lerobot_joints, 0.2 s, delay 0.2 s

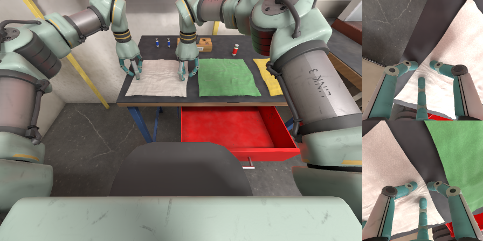R joints 110 0 -124 51 -82 93 -16, 630 -27 816, 1 0 -100, -87 -50 -1, 32, tips 0 -21 147, 17 9 147, -27 17 147. L joints 99 26 -94 61 -121 114 -33, 638 216 815, 0 0 -100, 87 -50 0, 34, tips 0 25 146, 17 -10 147, -25 -18 146. Torso joints 163. Base. Head 0 55. Camera 111 -2 1188, 56 0 -83, 0 -100 0
{"right_j1.pos": 109.9, "right_j2.pos": -0.1, "right_j3.pos": -123.5, "right_j4.pos": 51.3, "right_j5.pos": -81.7, "right_j6.pos": 93.0, "right_j7.pos": -15.7, "right_grip.pos": 23, "right_thumb_x.pos": 0.0, "right_thumb_y.pos": -21.4, "right_thumb_z.pos": 147.4, "right_index_x.pos": 16.9, "right_index_y.pos": 9.5, "right_index_z.pos": 146.6, "right_middle_x.pos": -26.7, "right_middle_y.pos": 16.9, "right_middle_z.pos": 146.6, "left_j1.pos": 98.7, "left_j2.pos": 26.3, "left_j3.pos": -93.8, "left_j4.pos": 61.1, "left_j5.pos": -121.0, "left_j6.pos": 113.7, "left_j7.pos": -32.7, "left_grip.pos": 24, "left_thumb_x.pos": 0.0, "left_thumb_y.pos": 25.3, "left_thumb_z.pos": 146.1, "left_index_x.pos": 17.0, "left_index_y.pos": -9.8, "left_index_z.pos": 146.7, "left_middle_x.pos": -25.3, "left_middle_y.pos": -17.6, "left_middle_z.pos": 146.1, "t1.pos": 162.9, "forward.pos": 0.0, "left.pos": 0.0, "turn_left.pos": 0.0, "pan.pos": -0.1, "tilt.pos": 55.1}

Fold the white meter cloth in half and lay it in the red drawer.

{"right_j1.pos": 109.4, "right_j2.pos": -0.9, "right_j3.pos": -123.7, "right_j4.pos": 50.5, "right_j5.pos": -81.6, "right_j6.pos": 93.3, "right_j7.pos": -15.9, "right_grip.pos": 20, "right_thumb_x.pos": 0.0, "right_thumb_y.pos": -21.8, "right_thumb_z.pos": 146.2, "right_index_x.pos": 9.6, "right_index_y.pos": 5.7, "right_index_z.pos": 146.7, "right_middle_x.pos": -27.2, "right_middle_y.pos": 16.0, "right_middle_z.pos": 146.8, "left_j1.pos": 98.4, "left_j2.pos": 25.9, "left_j3.pos": -93.9, "left_j4.pos": 61.1, "left_j5.pos": -121.1, "left_j6.pos": 113.5, "left_j7.pos": -32.1, "left_grip.pos": 22, "left_thumb_x.pos": 0.0, "left_thumb_y.pos": 25.6, "left_thumb_z.pos": 146.2, "left_index_x.pos": 11.4, "left_index_y.pos": -6.7, "left_index_z.pos": 146.6, "left_middle_x.pos": -27.3, "left_middle_y.pos": -15.2, "left_middle_z.pos": 146.8, "t1.pos": 162.7, "forward.pos": 0.1, "left.pos": 0.1, "turn_left.pos": 0.0, "pan.pos": -0.1, "tilt.pos": 55.0}
